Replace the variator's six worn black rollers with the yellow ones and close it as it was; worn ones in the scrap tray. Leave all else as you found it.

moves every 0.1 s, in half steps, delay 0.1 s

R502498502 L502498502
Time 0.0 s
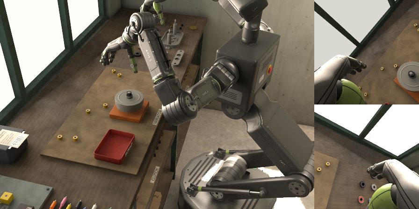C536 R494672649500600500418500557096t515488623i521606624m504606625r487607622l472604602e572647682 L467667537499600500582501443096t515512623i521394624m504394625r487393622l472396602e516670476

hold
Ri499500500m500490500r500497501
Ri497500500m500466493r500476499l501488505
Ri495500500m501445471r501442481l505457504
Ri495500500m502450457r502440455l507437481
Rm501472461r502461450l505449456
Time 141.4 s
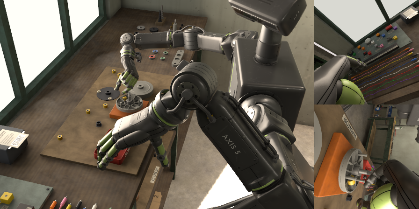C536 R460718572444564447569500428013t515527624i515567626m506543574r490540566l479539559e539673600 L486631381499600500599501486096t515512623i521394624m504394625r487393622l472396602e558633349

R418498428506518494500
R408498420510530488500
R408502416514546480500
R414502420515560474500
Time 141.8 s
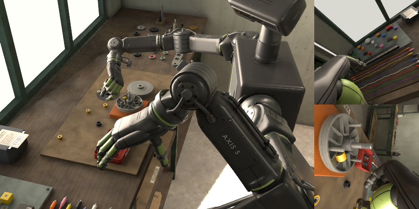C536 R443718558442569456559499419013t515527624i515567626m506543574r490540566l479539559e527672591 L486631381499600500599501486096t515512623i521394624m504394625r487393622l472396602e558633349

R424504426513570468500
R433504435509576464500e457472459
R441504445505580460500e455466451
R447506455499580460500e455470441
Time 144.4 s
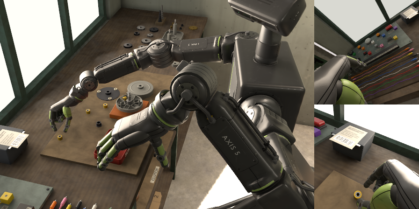C536 R404731523493591459401500517013t515527624i515567626m506543574r490540566l479539559e503665555 L486631381499600500599501486096t515512623i521394624m504394625r487393622l472396602e558633349

hold
R504508498
R502518496
R500526492
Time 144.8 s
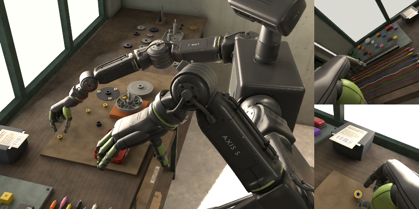C536 R405732523493591459401500517013t515527624i515567626m506543574r490540566l479539559e503666555 L486631381499600500599501486096t515512623i521394624m504394625r487393622l472396602e558633349

R500530490
R502524490
R502512496
hold
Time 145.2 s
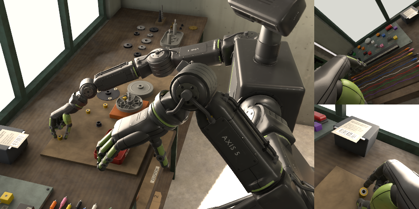C536 R404738520493591459401501517013t515527624i515567625m506543574r490540566l479539559e503671548 L486631381499600500599501486096t515512623i521394624m504394625r487393622l472396602e558633349

R504502500
hold
Rt500505500i501495500
hold
hold
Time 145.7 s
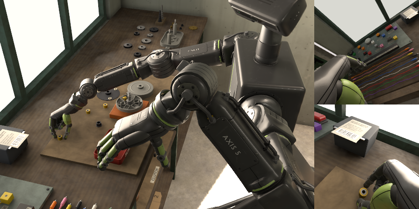C536 R404738521493591459402500517013t515527625i515566625m506543574r490540566l479539559e503672547 L486631381499600500599501486096t515512623i521394624m504394625r487393622l472396602e558633349

Rt500504499i500496499
Rt500509498i501493498m500500497r500500497l500500498
Rl501500497
Rm500500497
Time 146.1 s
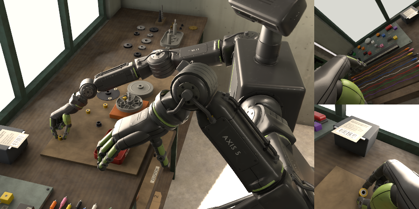C536 R404738520493591459402501517006t516531624i516561625m506543574r490540565l479539559e503672547 L486631381499600500599501486096t515512623i521394624m504394625r487393622l472396602e558633349

Rm500500497r500500497l501501498
Rm500500497l500500498
Rm500500497r500500497l500500498
Rm500500497r500500497l500500498
R502496502
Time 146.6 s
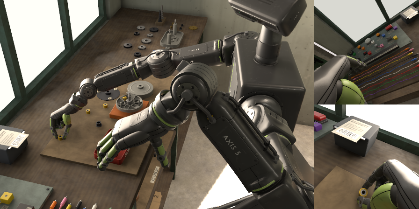C536 R404738520493591459402501517006t516531624i516560625m506544568r491540560l479540555e503672547 L486631381499600500599501486096t515512623i521394624m504394625r487393622l472396602e558633349

R502490502m500500497r499501498l500501498
R502468504t500506499i500495499m500501498
R506440506t500504499i500497499m500501499r499501500
R512416512502498502500m500500501r500501501l500500501
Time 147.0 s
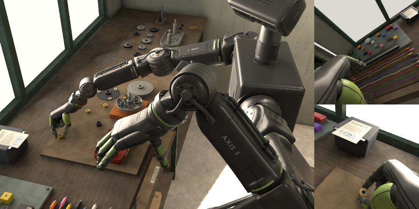C536 R404734521493591459402500517006t516532625i516561625m506544565r490541558l478541553e503666554 L485631381499600500599501486096t515512623i521394624m504394625r487393622l472396602e558633349

R522402516504496500500m500500502e507418566
R533398523504494498500r500500501e513416566
R541404531508490498500e521426564
R549410539512486498500t500505499i501495499e531430563
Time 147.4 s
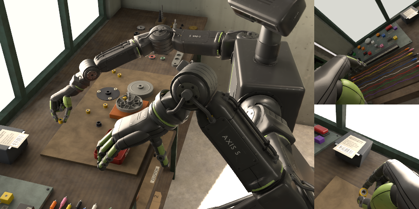C536 R408716524494592461401500515006t516532624i516561625m506544567r490542559l478541554e505653565 L486631381499600500599501486096t515512623i521394624m504394625r487393622l472396602e558633349

R557420543514482498500i501494499e539438563
R565432549518478498500t500506498i501493498m500500499r500501499e543448561
R567438553520474500500t501507498i501492498l501500499e547454559
R569454553522472500500m500500498r500501498
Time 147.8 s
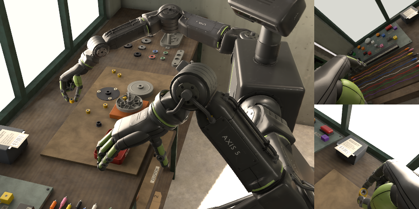C536 R420699533499596471400499503006t516532624i516561625m506544567r490541559l478541554e513639579 L486631381499600500599501486096t515512623i521394624m504394625r487393622l472396602e558633349

R567466551524470501500
R563476547526470503500
R561480545524470503500
R559488541524470505500
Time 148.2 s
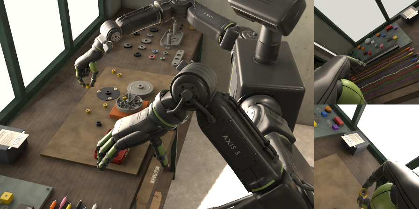C536 R434691545501599489402499481005t516532624i516560625m507544565r490542558l479541553e524633591 L486631381499600500599501486096t515512623i521394624m504394625r487393622l472396602e558633349

R557494539524472507500t500506498i500494498
R555498539524472507500t500507498e547494533
R553502537522472510500i501493498e547498531
R549506533520472512500i501494499e549504531
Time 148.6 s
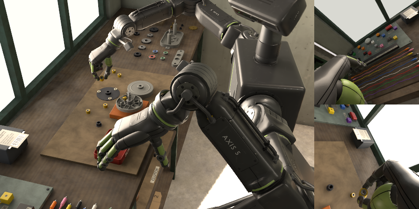C536 R446690554496600508408499461006t516532624i516560625m507544565r490542558l479541553e535631599 L486631381499600500599501486096t515512623i521394624m504394625r487393622l472396602e558633349

R549510533520472512500t500505499i500496499m500500501r500500501
R547510531520472514500m500500502l500500501
R547516531520472514500t500504499r500499502
R545520529520472516500i501496499m500500502l500500501
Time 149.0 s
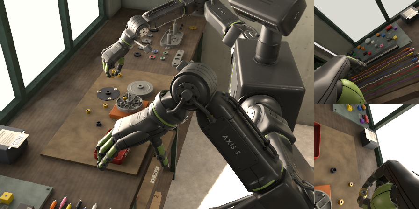C536 R456692562483596522419499442006t516532624i515561626m507544566r490542558l479541553e546633606 L486631381499600500599501486096t515512623i521394624m504394625r487393622l472396602e558633349

R543522527518472516500
R541526525516472518500
R539528523516472518500
R537532523514472520500
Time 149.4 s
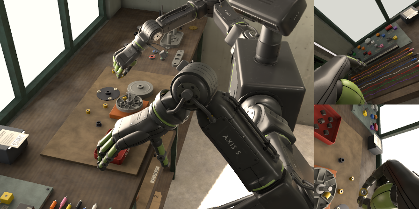C536 R464697568466589530433499426006t516532624i516561626m507544567r490541560l478541554e559639611 L486631381499600500599501486096t515512623i521394624m504394625r487393622l472396602e558633349

R532536521512472520500
R530544519512472520500
R528548517512472522500
R524552513510472522500
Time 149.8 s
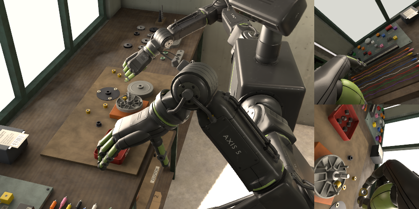C536 R470705573446579530450499413006t516532624i516561626m507544568r490541560l478541554e571646614 L486631381499600500599501486096t515512623i521394624m504394625r487393622l472396602e558633349

R520556508508474520500
R514552506506478518500e506514500
R508540504504482514500e502516500 Le502498498
R502526504504490508500
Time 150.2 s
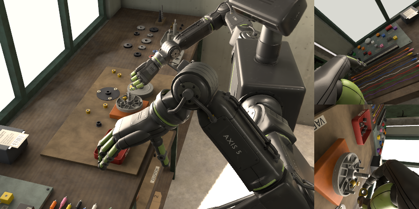C536 R474716574430568523468499405006t516532624i516561626m507544568r490541560l478541554e576649615 L486631381499600500599501486096t515512623i521394624m504394625r487393622l472396602e558633349

R500508502502496504500
hold
hold
hold
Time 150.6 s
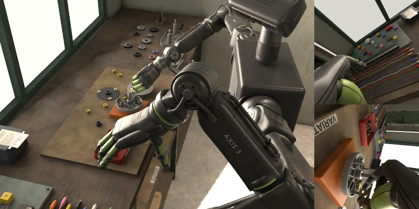C536 R474719575427565521472499404006t516532624i516561626m507544568r490541560l478541554e576651615 L486631381499600500599501486096t515512623i521394624m504394625r487393622l472396602e558633349

hold
R500500500
R498502500
hold
hold
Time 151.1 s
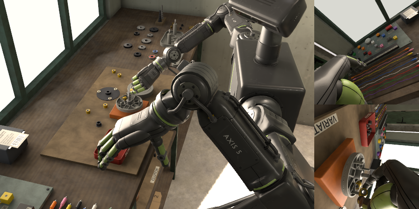C536 R474720575427565521472499404006t516532624i516561626m507544568r490541560l478541554e575651614 L486631381499600500599501486096t515512623i521394624m504394625r487393622l472396602e558633349

hold
R502502496
R502508494500500502500
R502516492e484494498
R502520492e476488499
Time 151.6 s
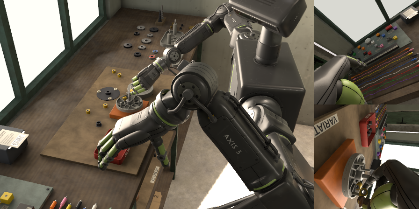C536 R474721574426564521472499404006t516532624i516561626m507544568r490541560l478541554e575651614 L486631381499600500599501486096t515512623i521394624m504394625r487393622l472396602e558633349

R500518494502500502500
R502516498
R502510502
R500502502e502510500
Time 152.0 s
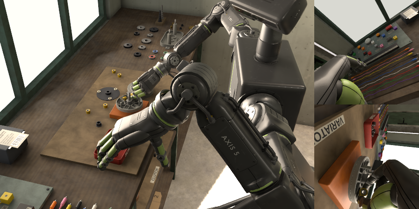C536 R474725573426563521472500404006t516532624i516561626m507544568r490541560l478541554e571650614 L486631381499600500599501486096t515512623i521394624m504394625r487393622l472396602e557634349

R496500502e502510500
R494500502e498504500
R492498504t502504499i500495498r500500501l501500501e496502500
Rt501503500i500496499l500500501e500506500 Le502498498
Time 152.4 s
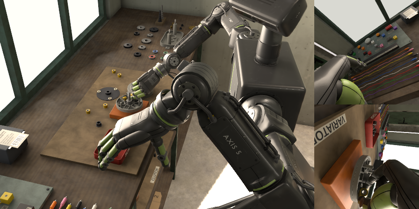C536 R474725573426563522472500404006t515532624i516561626m507544568r490541560l478541554e571651614 L486631381499600500599501486096t515512623i521394624m504394625r487393622l472396602e558633349

R498498502t500501500i500499500r499500500l500499500
R500498504t499499500i500502501r500500499l500500499
Rt499497499i500504500
Rt499495500i500505500
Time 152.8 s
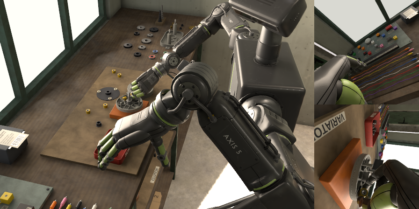C536 R473725574426563522472500404007t516531625i516562626m507544568r490541560l478540554e571652614 L486631381499600500599501486096t515512623i521394624m504394625r487393622l472396602e558633349

Rt500497500
Rm500500502r500500502l500500502
Ri499503500
R500500500i500504500
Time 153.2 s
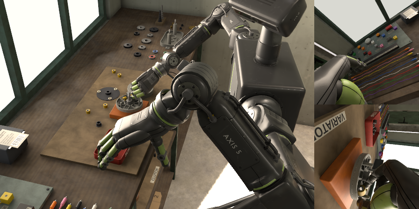C536 R473725574426563522472500404012t515527624i516565626m507544568r490541560l478540554e571652614 L486631381499600500599501486096t515512623i521394624m504394625r487393622l472396602e558633349

hold
Ri500504500
Ri499504500
Ri499505501
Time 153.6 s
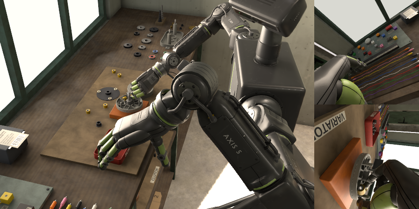C536 R473725574426563522472500404013t515527624i516565625m507544570r490541562l478540556e571652614 L486631381499600500599501486096t515512623i521394624m504394625r487393622l472396602e558633349

R500496500i499505501
R500490500
R500478504
R502466508
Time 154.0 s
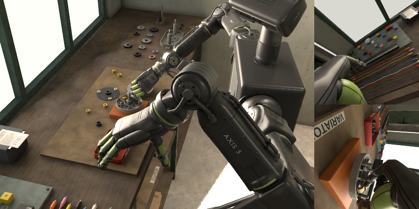C536 R473724574426563522472500404014t515527624i515568625m507544570r490541562l478540556e572652614 L486631381499600500599501486096t515512623i521394624m504394625r487393622l472396602e558633349

R504470510i500499500m500499501r500499501l501499501
R502480508i500497500m500499503r500500502l501499502
R500490504r500499503l501499503
Rr500500502l500500502
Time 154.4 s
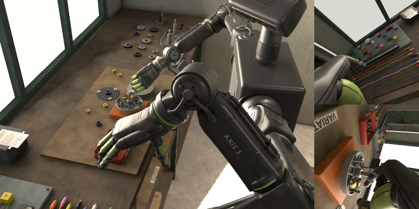C536 R473719575426563522472500404014t515527624i515569626m507543571r490541563l479540557e576652614 L486631381499600500599501486096t515512623i521394624m504394625r487393622l472396602e558633349

R500498506m499500502r500500502l500500502
R498498510500502498500i500499500
R491498534498510492500r500500501
R481496562494520486500
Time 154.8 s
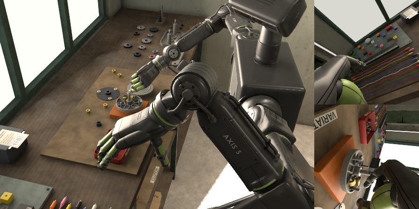C536 R473718577426564522471500404013t515527624i515567626m506543573r490541565l479539559e577652615 L486631381499600500599501486096t515512623i521394624m504394625r487393622l472396602e558633349

R474496591487534476500
R468496609483548466500
R464498615475560463500
R464502611469566461500e448500495 Le500498500
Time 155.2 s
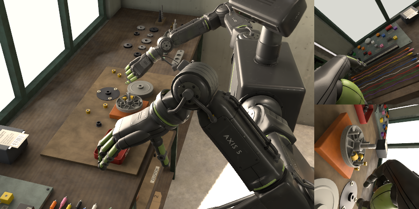C536 R469718595445578531449499414013t515527624i515567626m506543574r490541566l479539560e574651614 L486631381499600500599501486096t515512623i521394624m504394625r487393622l472396602e558633349

R466506601463568463500e440502491
R470510593459570467500
R472510587455570475500
R478514580452570481500
